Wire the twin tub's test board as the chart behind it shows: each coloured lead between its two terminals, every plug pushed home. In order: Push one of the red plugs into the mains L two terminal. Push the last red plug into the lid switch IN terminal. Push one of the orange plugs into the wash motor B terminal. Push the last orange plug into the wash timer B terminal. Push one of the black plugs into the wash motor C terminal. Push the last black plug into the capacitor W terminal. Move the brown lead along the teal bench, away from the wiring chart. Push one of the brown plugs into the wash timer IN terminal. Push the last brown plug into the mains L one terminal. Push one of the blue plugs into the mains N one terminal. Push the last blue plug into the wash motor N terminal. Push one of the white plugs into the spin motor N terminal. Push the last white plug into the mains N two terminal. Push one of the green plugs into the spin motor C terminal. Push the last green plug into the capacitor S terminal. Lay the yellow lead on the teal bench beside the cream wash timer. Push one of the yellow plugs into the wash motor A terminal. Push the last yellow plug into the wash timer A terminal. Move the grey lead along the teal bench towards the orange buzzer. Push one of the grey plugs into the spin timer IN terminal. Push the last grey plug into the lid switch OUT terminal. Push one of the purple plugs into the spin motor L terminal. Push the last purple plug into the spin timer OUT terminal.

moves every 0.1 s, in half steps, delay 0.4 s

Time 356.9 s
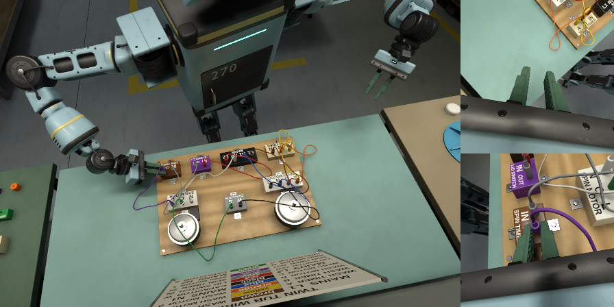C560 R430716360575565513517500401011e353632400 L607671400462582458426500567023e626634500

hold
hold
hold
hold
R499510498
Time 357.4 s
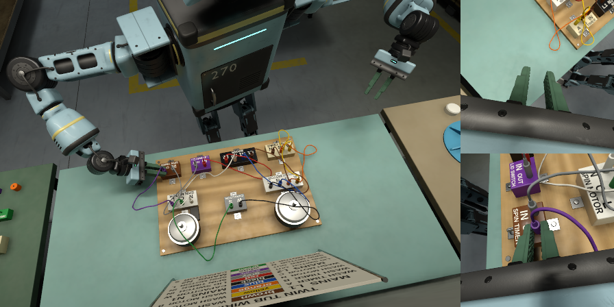C560 R430717360576564513517500401012e353632399 L607671401462582458426500567023e626634500

R499504498500502504510
R499502498499500503507
hold
hold
R497496499
R480480498
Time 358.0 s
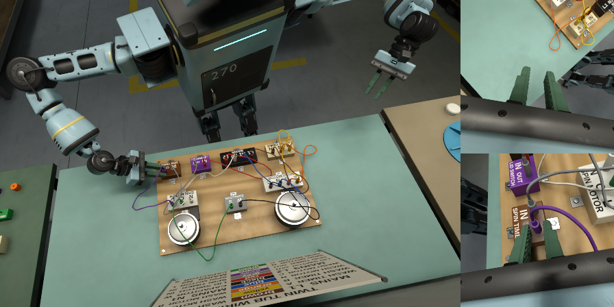C560 R430717360575565513516501401021e353632399 L607671400462582458426500567023e626634500

R460458495e494494545
R444434495
R436416501501504497540
R446406518496520486540
R458404536494536474540
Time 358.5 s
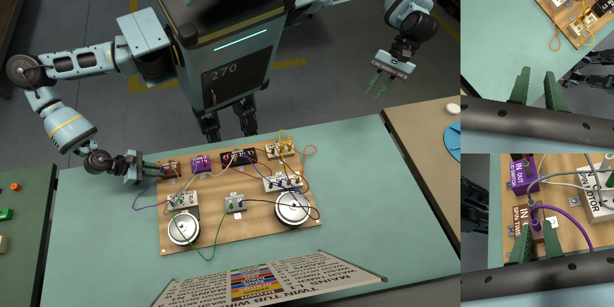C560 R427714359575565513517500401018e353631401 L607671400462582458426500567023e626634500

R463424552491548464540
R462448557491552457540e544504655
R464466553491546457540e541468601
R466480545492538463528e525424532
R465486543495534468500e514416492
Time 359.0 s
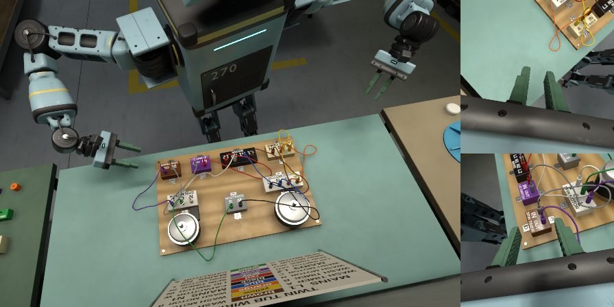C560 R413691363583556496498496400058e353626428 L607671400462582458426500567023e626634500

R459488549495534468500e509436488
R457488553494530469500e508464493
R461490548495518480500e506478494
R473492537498508492500e503484494
R488496519
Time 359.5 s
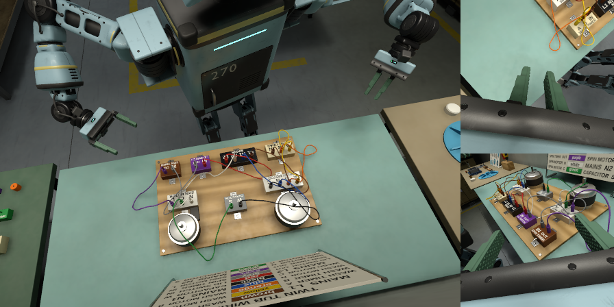C560 R403684377588524460459497409108e361614449 L607671400462582458426500567023e626634500

hold
hold
hold
hold
hold
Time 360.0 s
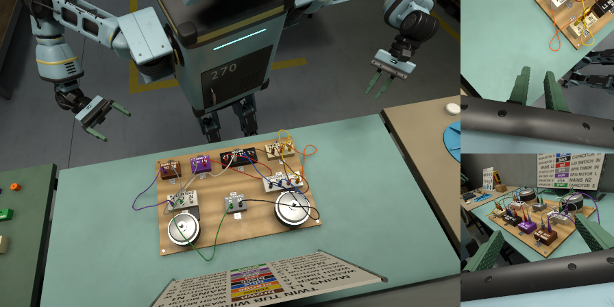C560 R396682387585512448448500415108e362607448 L607671400462582458426500567023e626634500

hold
hold
hold
hold
hold
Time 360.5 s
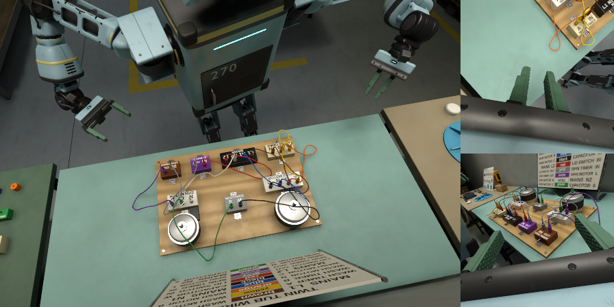C560 R396682387585512448448500415108e362607448 L607671400462582458426500567023e626634500

hold
hold
hold
hold
hold
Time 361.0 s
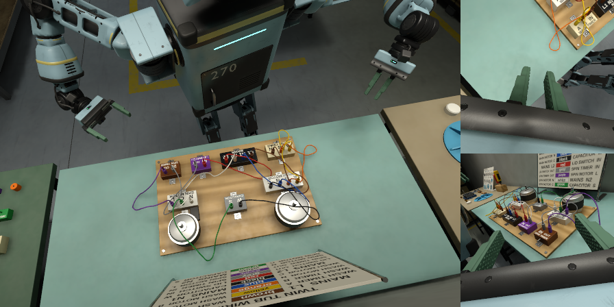C560 R396682387585512448448500415108e362607448 L607671400462582458426500567023e626634500

done
